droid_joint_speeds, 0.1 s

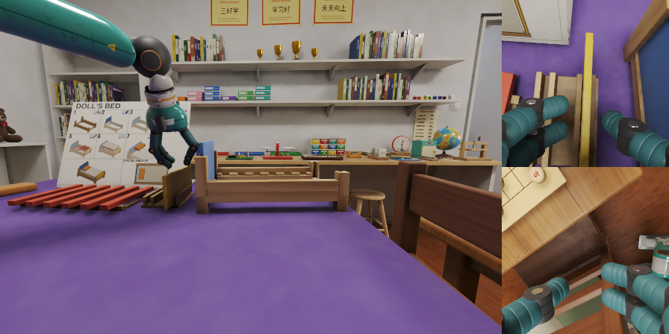R joints 135 105 -85 133 111 -91 -122, 375 -293 970, 9 0 -100, -100 0 -9, 25, tips 0 -22 145, 12 21 146, -12 21 147. L joints 127 113 -106 115 -105 66 -24, 501 503 887, 39 25 -89, 54 -84 0, 26, tips 0 22 145, 12 -21 147, -12 -21 147. Torso joints 368. Base. Head 34 9. Camera 170 52 949, 82 56 -15, 56 -83 0

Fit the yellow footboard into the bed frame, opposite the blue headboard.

[0.00, 0.00, 0.00, 0.00, 0.00, 0.00, 0.00, 0.80, 0.000, 0.000, 0.000, 0.000, 0.000, 0.000, 0.000, 0.000, 0.000, -0.11, -0.01, -0.05, 0.04, -0.14, -0.17, 0.07, 0.79, 0.000, 0.000, 0.000, 0.000, 0.000, 0.000, 0.000, 0.000, 0.000, 0.000, 0.000, 0.000, 0.00, 0.00, 0.00]
